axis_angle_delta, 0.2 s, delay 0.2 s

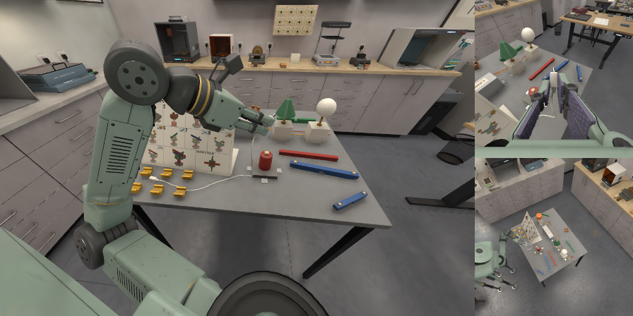R 552 118 296, 66 -54 -53, -64 -77 0, 13. Base. Camera 232 34 482, 67 31 -67, 41 -91 0

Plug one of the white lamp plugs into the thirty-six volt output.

position: -2.1 7.4 6.9; rotation: -0.36 -0.57 0.74 17.3; gripper: 0.0
